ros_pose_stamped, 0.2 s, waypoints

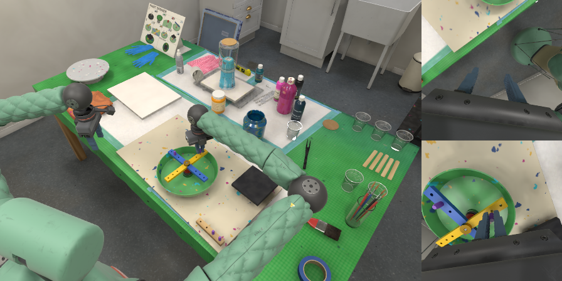R 747 -27 143, 0 0 -100, 72 -69 0, 11. L 497 280 317, 0 -1 -100, -92 -39 0, 57. Base. Camera 8 -401 1061, 64 28 -72, 40 -92 0
right_pose: {position: {x: 0.7475, y: -0.0267, z: 0.1426}, orientation: {x: 0.919, y: 0.394, z: 0.002, w: 0.001}}
right_gripper: {position: 0.0106}
left_pose: {position: {x: 0.4974, y: 0.2805, z: 0.3169}, orientation: {x: 0.834, y: -0.551, z: 0.002, w: 0.002}}
left_gripper: {position: 0.0572}
base: {forward: 0.0000, left: 0.0000, turn_left: 0.000}

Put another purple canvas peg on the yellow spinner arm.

right_pose: {position: {x: 0.7485, y: -0.0263, z: 0.1384}, orientation: {x: 0.919, y: 0.394, z: -0.002, w: 0.001}}
right_gripper: {position: 0.0004}
left_pose: {position: {x: 0.4974, y: 0.2801, z: 0.3170}, orientation: {x: 0.834, y: -0.551, z: 0.002, w: 0.001}}
